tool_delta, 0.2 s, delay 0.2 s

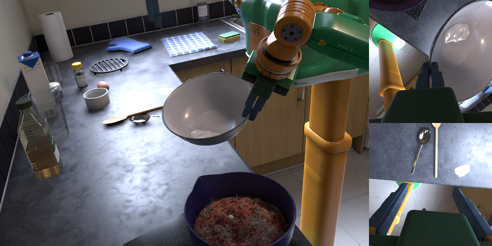R -118 236 1037, 0 100 0, -29 0 96, 80. L 91 338 601, -22 87 44, -87 -38 31, 3. Camera 542, -6 50 86, 99 12 0

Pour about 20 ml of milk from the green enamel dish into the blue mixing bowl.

R500501500500500500500 L492537538503506528497
